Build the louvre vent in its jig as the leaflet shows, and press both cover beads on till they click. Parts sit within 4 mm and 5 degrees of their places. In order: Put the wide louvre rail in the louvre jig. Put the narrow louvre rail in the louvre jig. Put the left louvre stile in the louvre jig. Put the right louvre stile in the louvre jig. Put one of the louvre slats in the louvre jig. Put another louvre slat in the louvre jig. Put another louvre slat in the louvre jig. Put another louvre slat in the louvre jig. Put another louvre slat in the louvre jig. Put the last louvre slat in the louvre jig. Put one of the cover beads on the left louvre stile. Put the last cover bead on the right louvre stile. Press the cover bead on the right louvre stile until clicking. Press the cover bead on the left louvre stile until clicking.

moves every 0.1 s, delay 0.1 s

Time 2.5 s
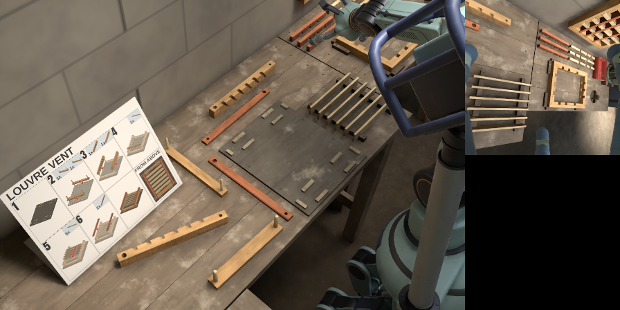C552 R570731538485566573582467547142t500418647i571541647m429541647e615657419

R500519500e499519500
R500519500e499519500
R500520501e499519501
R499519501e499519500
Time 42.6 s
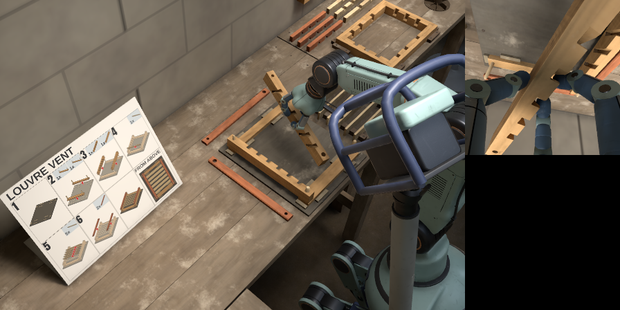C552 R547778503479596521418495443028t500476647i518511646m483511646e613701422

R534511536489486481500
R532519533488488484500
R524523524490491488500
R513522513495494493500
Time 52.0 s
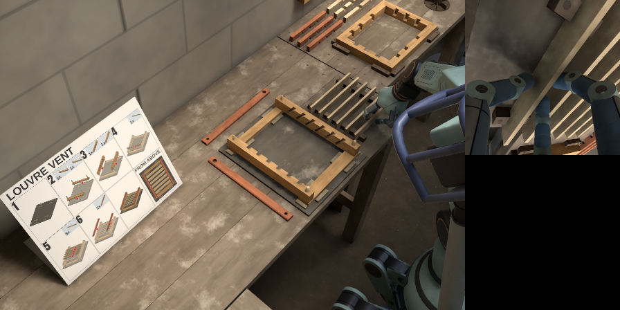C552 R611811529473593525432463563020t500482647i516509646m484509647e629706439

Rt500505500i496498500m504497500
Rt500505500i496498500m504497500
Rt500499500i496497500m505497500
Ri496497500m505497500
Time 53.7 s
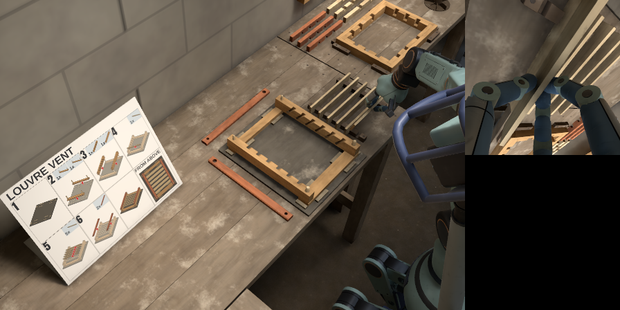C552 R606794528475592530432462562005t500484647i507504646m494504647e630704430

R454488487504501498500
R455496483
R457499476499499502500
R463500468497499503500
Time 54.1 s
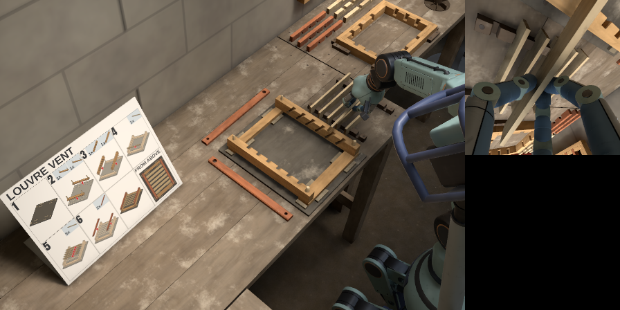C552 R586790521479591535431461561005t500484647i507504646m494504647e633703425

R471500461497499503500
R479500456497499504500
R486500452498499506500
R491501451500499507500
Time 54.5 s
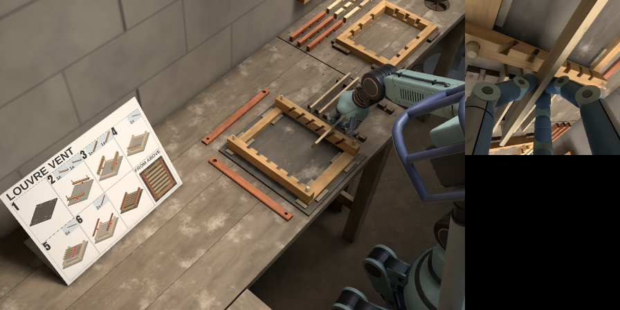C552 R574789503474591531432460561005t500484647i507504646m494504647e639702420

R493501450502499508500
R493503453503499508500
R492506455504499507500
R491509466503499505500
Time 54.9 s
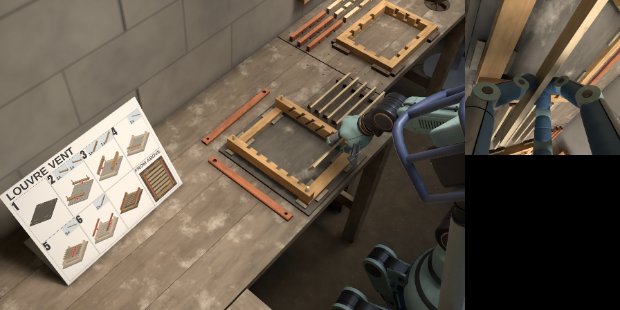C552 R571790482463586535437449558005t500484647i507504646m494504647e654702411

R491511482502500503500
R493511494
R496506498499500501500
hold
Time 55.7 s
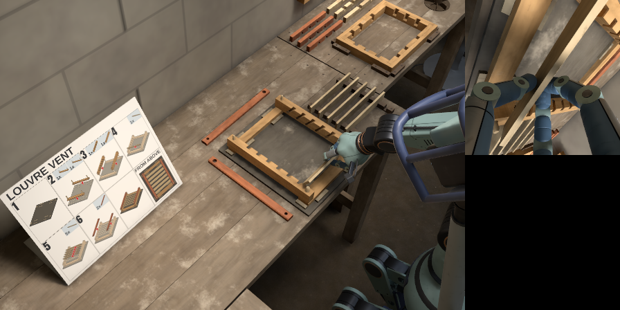C552 R568794475459584537439445557005t500484647i507504646m494504647e661702414

R499502503504500503500
R498503504505500505500
R498504504504500505500
R497507504
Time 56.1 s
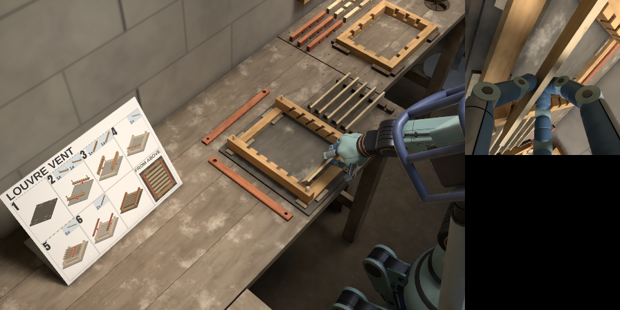C552 R567795477455579541442439554005t500484647i507504646m494504647e661702413

R495509504
R494512506
R494513507
R493513506
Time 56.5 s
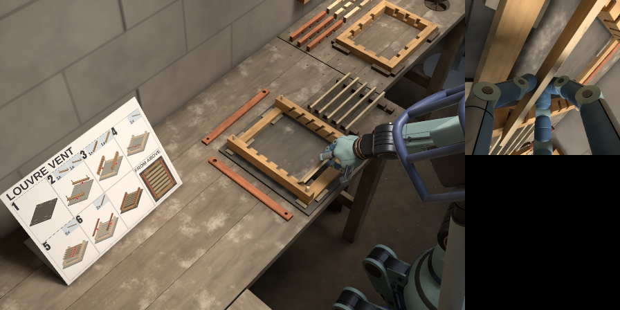C552 R565800479454578542442438553005t500484647i507504646m494504647e657702415

R493512506
R495510505
R497506503
R499503501
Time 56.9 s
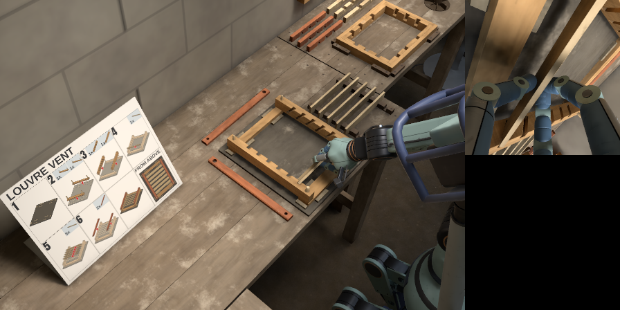C552 R562805481454578542442438553005t500484647i507504646m494504647e650701419

hold
hold
R500500500500499500500
hold
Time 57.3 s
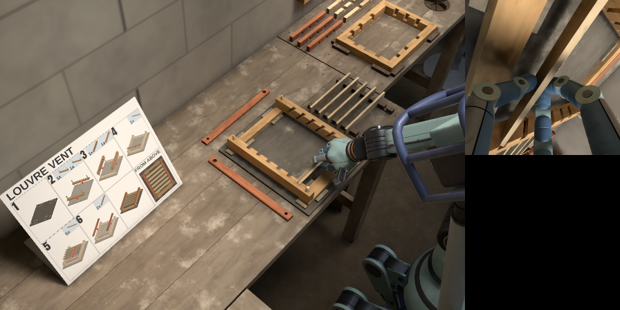C552 R562805481454578542442438553005t500485647i507504646m494504647e649701420

hold
Rt500504498i497498498m504497498
R500499500t500501499i499499499m501499499
R501498500t500499500i501501500m499501500
R502497499t500497500i503502500m497502500
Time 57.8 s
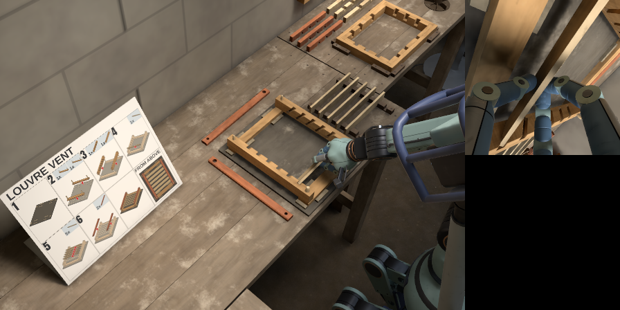C552 R562805481454578542442438553005t500484647i507504646m494504647e649701420

R505491496t500495500i504503500m496502500
R508485494t500491499i511506500m488506500
R514482499498501498500t500496499
R518482505496501495500
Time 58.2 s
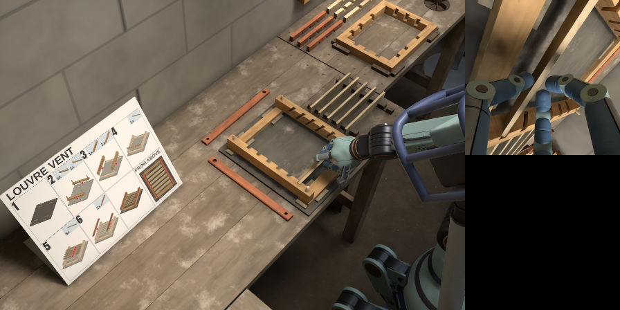C552 R564801480454578542442438553017t500478647i512508646m489507647e654701416

R519482509495500494500t500502500
R522484521493500491500
R526488533491500487500
R527493540493501487500
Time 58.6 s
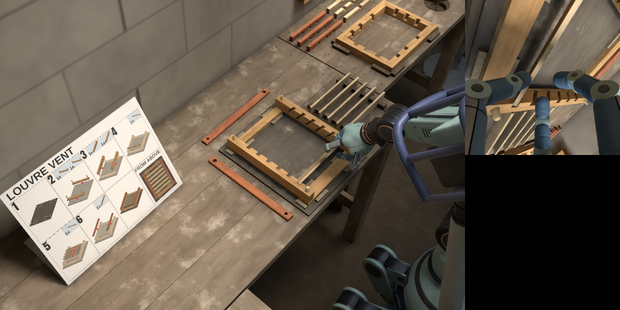C552 R573793485462585536437448558029t500478647i519511646m481511647e655702409

R527496542497502489500
R527498543500502492500
R527500544502501495500
R527501545503501497500
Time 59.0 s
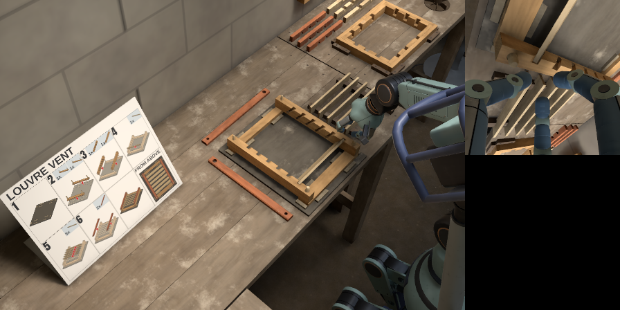C552 R587791505477592530431462562029t500478647i519511647m481511647e639702415

R526502544
R526506543499500501500
R526510543497499502500
R523517539497499503500
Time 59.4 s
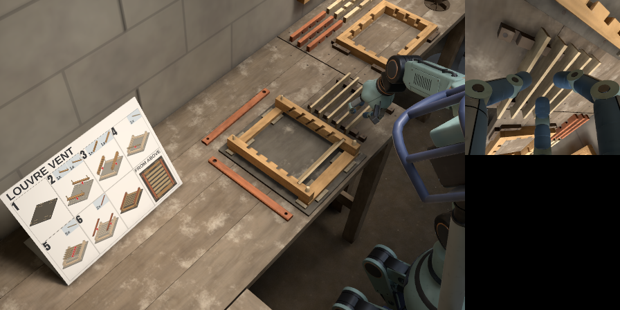C552 R597792521477592530431463562029t500478647i519511647m481511647e633703424

R519523531497499503500
R512523518498500502500
R505519507
R501511502
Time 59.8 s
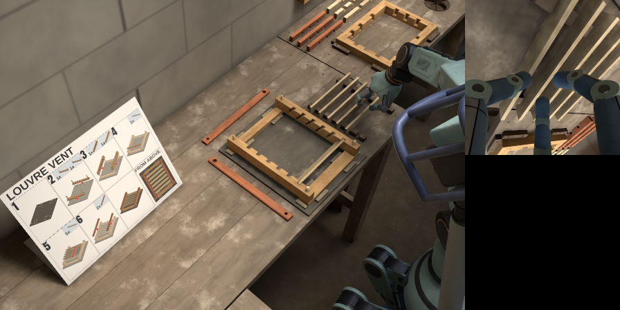C552 R604801535473593525432463563029t500478647i519511647m481511647e629706440

hold
R500500499500500500500
hold
R500501500
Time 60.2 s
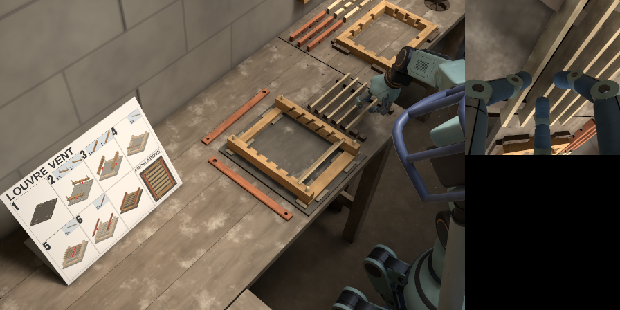C552 R605804535473593525432463563029t500478647i519511647m481511647e629706441

R500504500
R500508499
R500511499
R500512500
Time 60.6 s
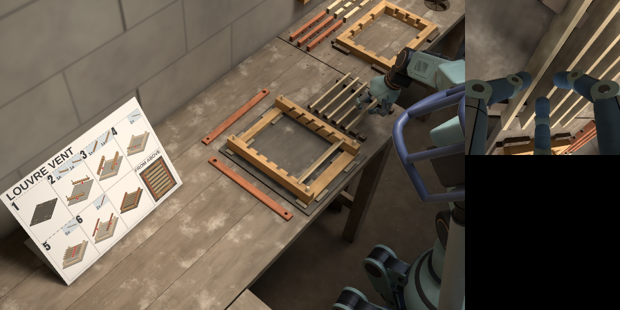C552 R605806535473593525432463563029t500478647i519511647m481511647e629707443

R500511500
R500508500
R500504500
hold
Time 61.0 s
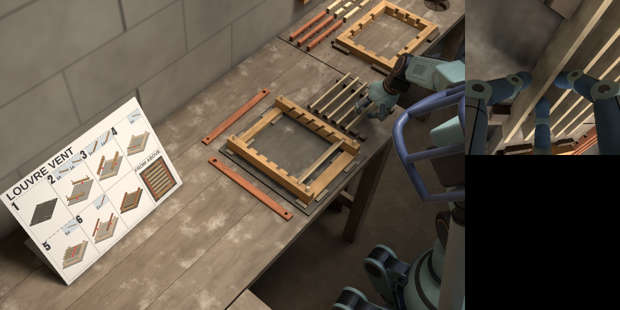C552 R605810535473593525432463563029t500478647i519511647m481511647e628707444

hold
Rt500505500i496497500m505497500
hold
Rt500505500i496498500m505497500
Rt500505500i495498500m505497500
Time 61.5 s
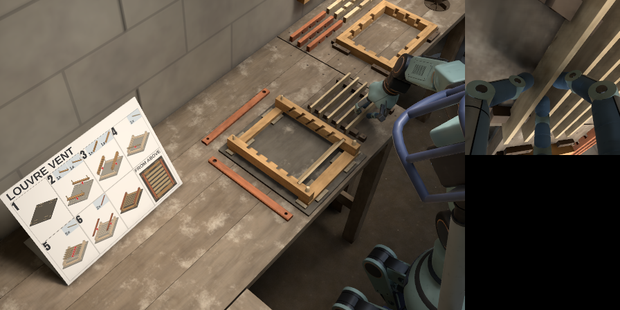C552 R605810535473593525432463563022t500482647i517509647m484509647e628707444

Rt500505500i496498500m505497500
Rt500505500i496497500m505497499
Rt500500499i495497500m506496499
Rt500499499m506496499
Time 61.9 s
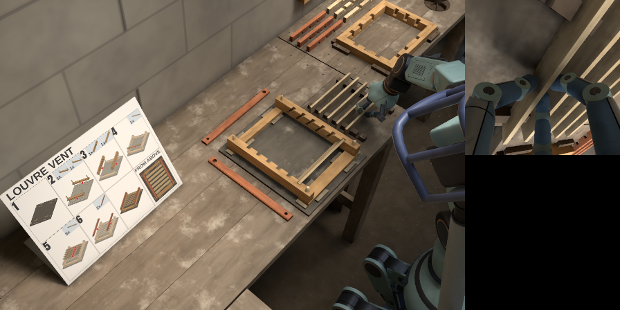C552 R605810535473593525432463563012t500486647i513508647m489507648e628707444

Ri495496499m506496499
Ri495496499m505496499
Ri495497500
Rt500503499i497498498m504497498
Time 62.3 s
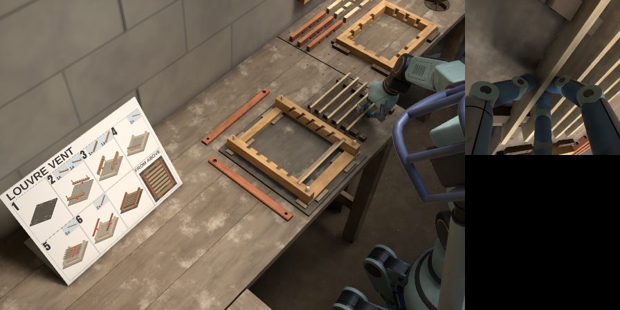C552 R605810535473593525432463563007t500484647i508505647m494504648e628707444

R500499500t500505498i495497496m506496496
R500491500
R499481499t500506498i494497497m506496496
R495469497502501500500
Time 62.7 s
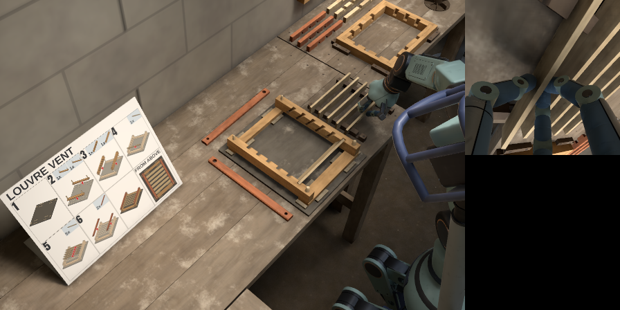C552 R605806535473593525432463563005t500484647i507504647m495504647e629706442

R489461495504501499500
R479460489506501497500
R469466484506501497500i495497497
R462475481504501497500
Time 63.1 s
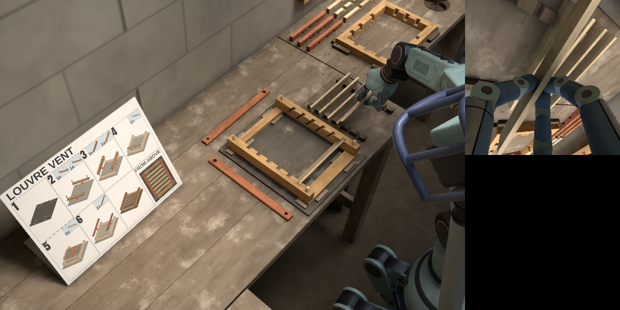C552 R596790531476591533432460561004t500484647i507504647m495504647e631703430

R458483480
R455489479500500501500
R455493478498499503500
R455496478497499504500
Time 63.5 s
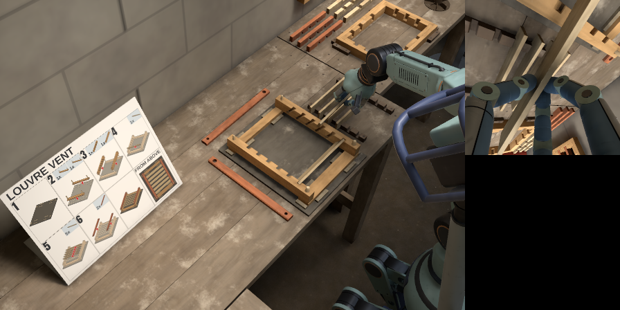C552 R577784521477591534431460561004t500484647i507504647m495504647e633703427

R454500478497499505500
R455502479499498507500
R455503480501498508500
R454505481504499510500
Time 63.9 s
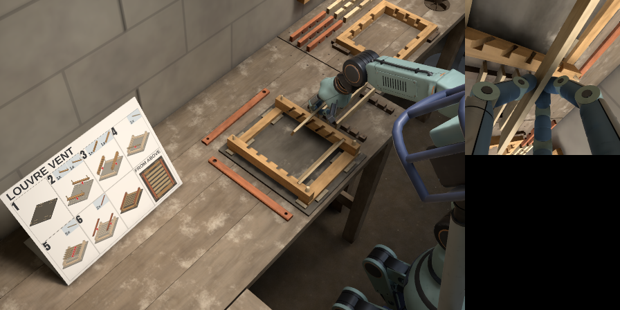C552 R559784513470590532433456560004t500484647i507504647m495504647e633703429

R454509483506499511500
R458514488507499510500
R462519494507500508500
R473519500504500506500
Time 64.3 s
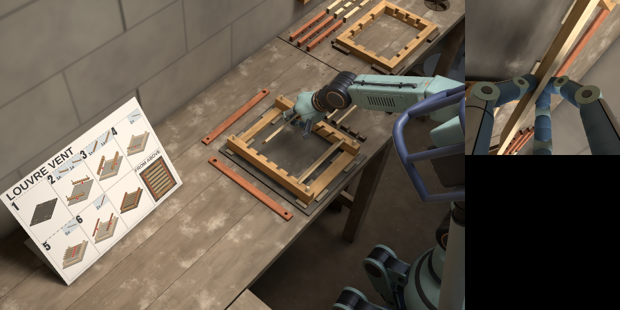C552 R539789507458581540440442555004t500484647i507504647m495504647e630704431

R485517503
R495510503501500501500
hold
R500500500
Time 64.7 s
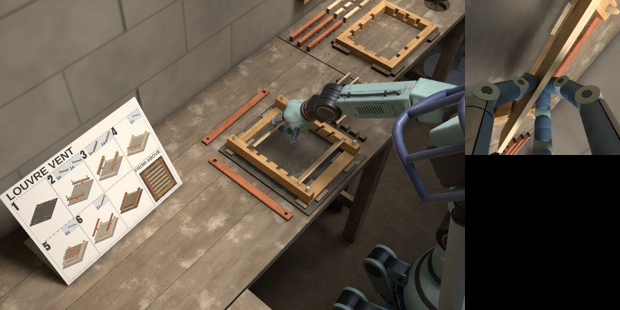C552 R533794507455578542442438553004t500484647i507504647m495504647e625706435

hold
hold
hold
R500501501498497502500
R500502503497495504500
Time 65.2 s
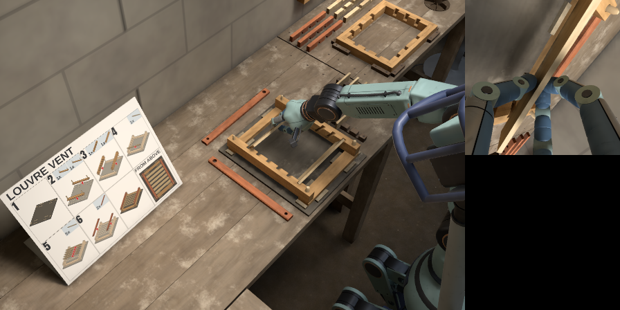C552 R533794507454578542442438553004t500484647i507504647m495504647e625706435

R499503505496495505500
R497504506496495505500
R496506506
R495509505500499501500
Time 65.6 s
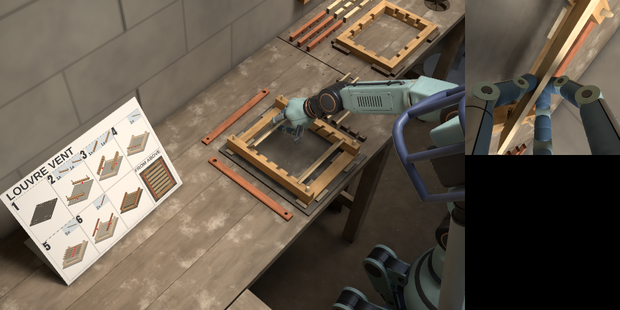C552 R532795509447577534443437552004t500484647i507504647m495504647e624706437

R494511505
R493513506
R493514506
R493513505
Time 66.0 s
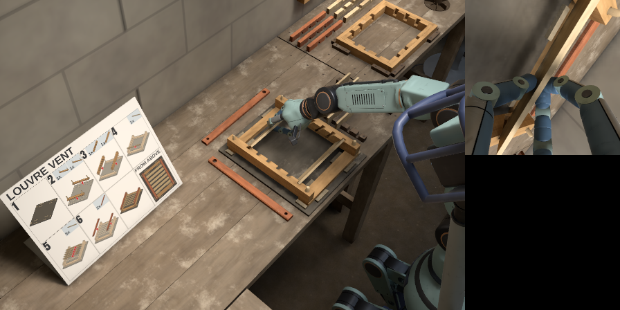C552 R530800511446577534443437552004t500484647i507504647m495504647e620708440

R495509504
R497506503
R498503502
hold
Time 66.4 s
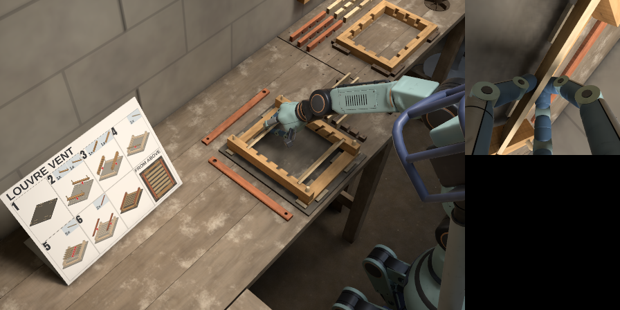C552 R527805513446577534443437552004t500484647i507504647m495504647e617710443

hold
Rt500504499i496498498m504497498
R501499499t500501499i499499499m502499499
R501498499t500499500i501501500m499501500
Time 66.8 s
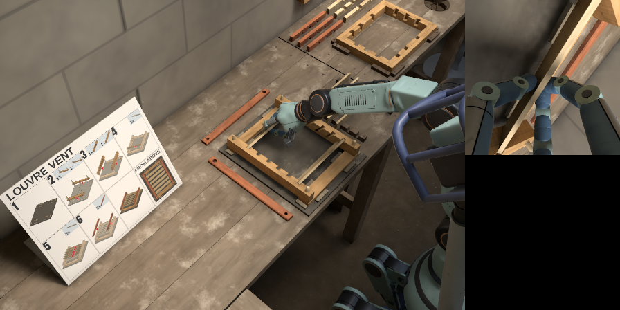C552 R527805513446577534443437552005t500484647i507504647m494504647e617710443

R501497499t500497500i503502500m497502500
R505491496t500495500i504502500m495502500
R511484493t500490499i510506500m488507500
R522480496498500496500t500495499
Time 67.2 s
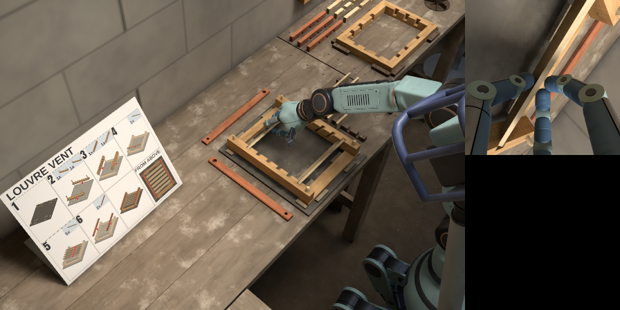C552 R529802512445577534443436552013t500479647i510506647m491506647e618709442

R533479502497501492500t500500499i507504500
R541484510497502488500t500503500m496502500
R545490516497503485500
R546495521498504485500
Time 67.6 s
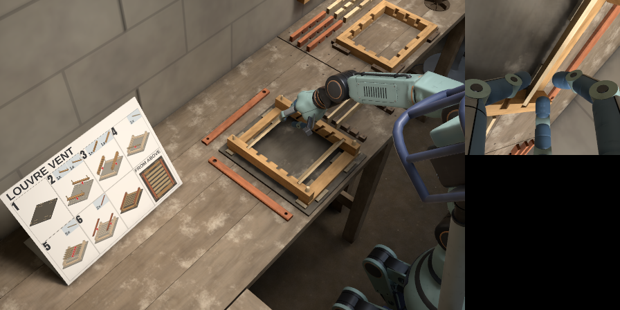C552 R544794514457584532436447555028t500477646i519511647m481511647e625706436

R547497523500504487500
R547498523501503490500
R547500523501502494500
R547501524501502497500
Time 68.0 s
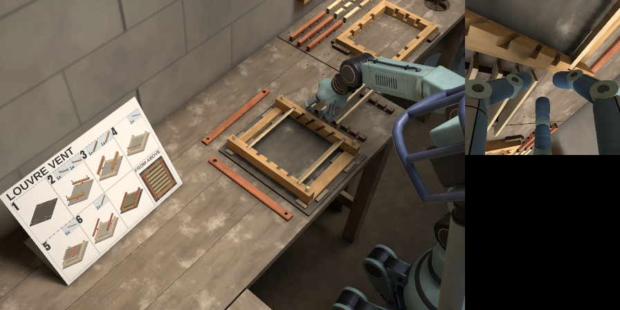C552 R568793525473590533431458558028t500478647i519511647m481511647e628705435

R547502525500502499500
R546503524498501500500
R545507524496500501500
R541513522495500502500
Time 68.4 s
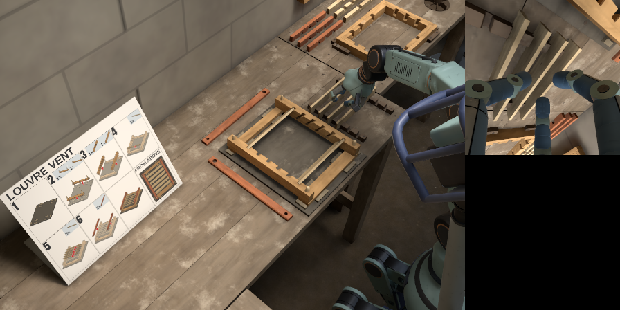C552 R586794534473591531431459560028t500478647i519511647m481511647e628705436

R535519518495500501500
R523521511496500500500
R510519505
R502511501
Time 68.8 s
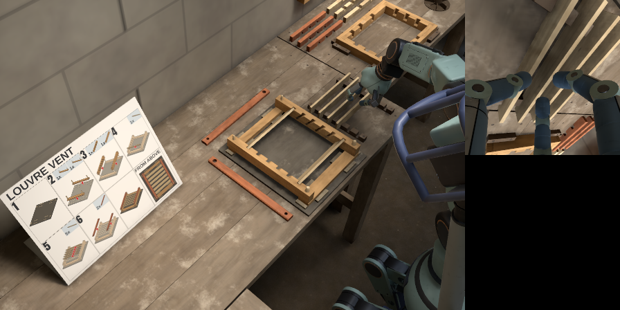C552 R598802541471592525432462563028t500478647i519511647m481511647e628708446

R500503500500501499500
hold
hold
R500505500
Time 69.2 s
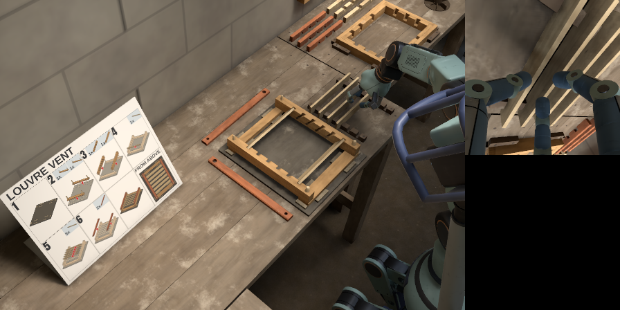C552 R599804541472593525432462563028t500478647i519511647m481511647e627708447

R500509499
R500511499
R500511500
R500511500
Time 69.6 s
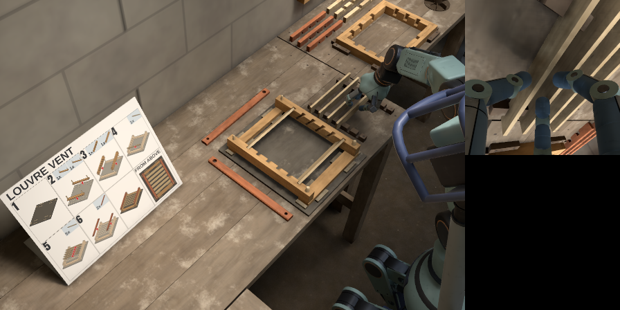C552 R599808541472593525432462563028t500478647i519511647m481511647e627709448

R500508500
R500504500
hold
hold
